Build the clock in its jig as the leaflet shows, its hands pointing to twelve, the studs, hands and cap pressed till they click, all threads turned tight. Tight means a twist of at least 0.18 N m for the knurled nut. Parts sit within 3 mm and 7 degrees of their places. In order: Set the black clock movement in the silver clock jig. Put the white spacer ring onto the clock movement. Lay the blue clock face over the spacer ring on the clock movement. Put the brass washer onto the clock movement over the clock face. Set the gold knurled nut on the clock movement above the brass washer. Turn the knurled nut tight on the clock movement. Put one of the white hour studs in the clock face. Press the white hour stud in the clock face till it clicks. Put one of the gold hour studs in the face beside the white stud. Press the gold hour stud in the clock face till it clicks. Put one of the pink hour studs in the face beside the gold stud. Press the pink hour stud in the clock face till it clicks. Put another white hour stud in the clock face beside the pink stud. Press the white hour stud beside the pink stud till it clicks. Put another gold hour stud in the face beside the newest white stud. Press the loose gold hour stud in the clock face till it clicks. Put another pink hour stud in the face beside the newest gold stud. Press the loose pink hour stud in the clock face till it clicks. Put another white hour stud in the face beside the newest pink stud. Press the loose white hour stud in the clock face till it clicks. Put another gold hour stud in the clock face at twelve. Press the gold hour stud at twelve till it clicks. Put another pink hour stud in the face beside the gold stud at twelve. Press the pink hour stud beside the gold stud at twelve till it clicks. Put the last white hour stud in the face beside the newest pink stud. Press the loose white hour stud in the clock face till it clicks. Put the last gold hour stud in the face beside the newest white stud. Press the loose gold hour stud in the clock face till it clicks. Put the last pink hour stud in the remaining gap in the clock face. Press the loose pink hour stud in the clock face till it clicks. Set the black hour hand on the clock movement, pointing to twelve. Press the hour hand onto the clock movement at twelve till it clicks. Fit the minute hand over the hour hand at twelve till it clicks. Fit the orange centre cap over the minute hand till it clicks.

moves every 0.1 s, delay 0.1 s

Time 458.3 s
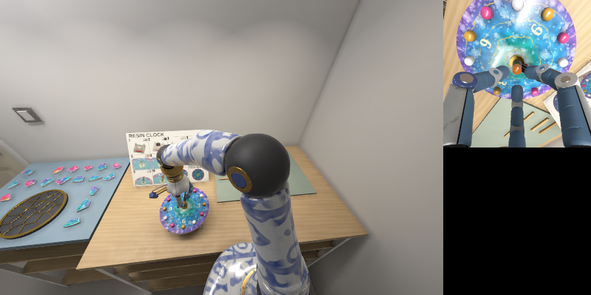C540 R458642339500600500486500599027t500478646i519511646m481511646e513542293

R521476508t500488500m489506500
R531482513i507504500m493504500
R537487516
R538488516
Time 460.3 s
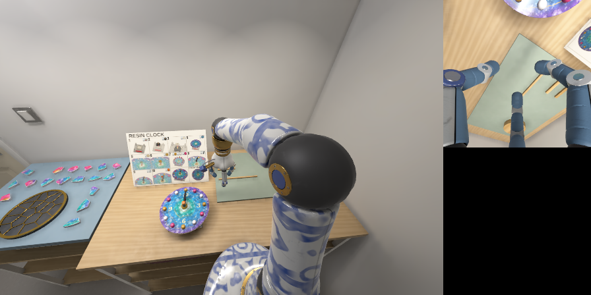C540 R500629357500600500486500599055t500464646i531518646m469518646e527538286

hold
hold
hold
hold
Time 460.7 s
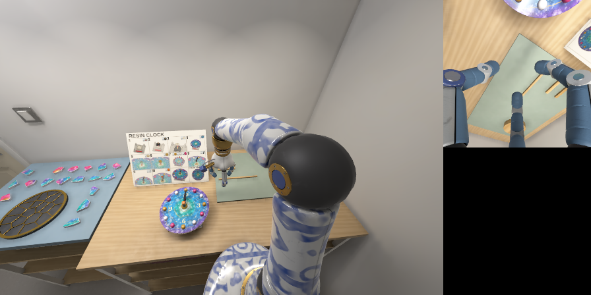C540 R500629357500600500486500599055t500464646i531518646m469518646e527538286

done
